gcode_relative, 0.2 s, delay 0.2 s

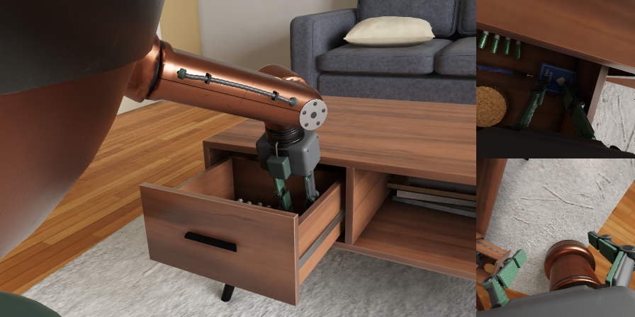R 509 7 659, 0 0 -100, 0 -100 0, 138. L 444 584 312, 19 20 -96, 71 -71 0, 36. Camera 177 -156 713, 19 92 -33, 97 -23 -6

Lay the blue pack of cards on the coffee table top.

T1 G91 G1 X0.0 Y0.1 Z0.0
T2 G91 G1 X-4.9 Y-4.3 Z0.0
